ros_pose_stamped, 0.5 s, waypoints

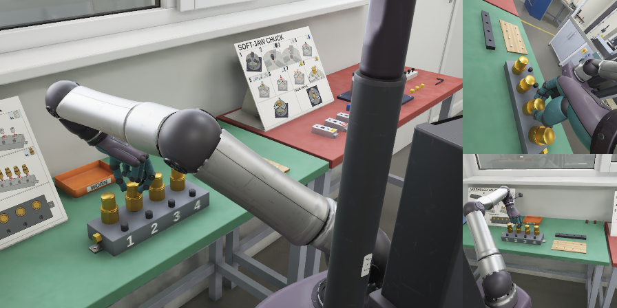R 507 243 101, 0 -2 -100, -46 -89 1, 21, tips 13 28 124, 24 63 125, 5 63 125, -10 42 56, -22 42 51. Base. Camera -397 541 644, 77 -47 -44, -51 -86 2
pose: {position: {x: 0.5070, y: 0.2429, z: 0.1009}, orientation: {x: 0.972, y: -0.237, z: 0.004, w: 0.007}}
gripper: {position: 0.0206}
thumb: {thumb_x: 0.0133, thumb_y: 0.0277, thumb_z: 0.1244}
index: {index_x: 0.0236, index_y: 0.0633, index_z: 0.1251}
middle: {middle_x: 0.0054, middle_y: 0.0633, middle_z: 0.1254}
ring: {ring_x: -0.0103, ring_y: 0.0420, ring_z: 0.0560}
little: {little_x: -0.0218, little_y: 0.0420, little_z: 0.0510}
base: {forward: 0.0000, left: 0.0000, turn_left: 0.000}

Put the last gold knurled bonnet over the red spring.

pose: {position: {x: 0.5068, y: 0.2430, z: 0.0997}, orientation: {x: 1.000, y: 0.019, z: 0.001, w: 0.001}}
gripper: {position: 0.0272}
thumb: {thumb_x: 0.0131, thumb_y: 0.0236, thumb_z: 0.1247}
index: {index_x: 0.0237, index_y: 0.0677, index_z: 0.1250}
middle: {middle_x: 0.0048, middle_y: 0.0674, middle_z: 0.1255}
ring: {ring_x: -0.0103, ring_y: 0.0412, ring_z: 0.0560}
little: {little_x: -0.0213, little_y: 0.0416, little_z: 0.0512}
base: {forward: 0.0000, left: -0.0002, turn_left: 0.000}
